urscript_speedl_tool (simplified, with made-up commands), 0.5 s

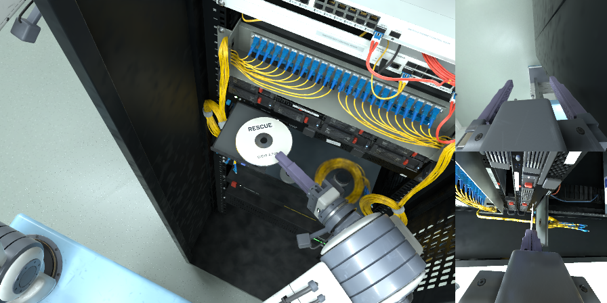R 112 793 322, -61 13 78, 8 99 -10, 0. L -218 590 426, 0 100 0, 90 0 -44, 80. Camera 1219, 0 92 39, 100 0 0

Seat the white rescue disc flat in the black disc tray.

right: speedl(in_tool([0.022, 0.055, 0.023, 0.16, -0.09, -0.01]), a=5)
right: rq_move(255)
left: speedl(in_tool([0.000, 0.000, 0.000, 0.00, 0.00, 0.00]), a=5)
left: rq_move(0)
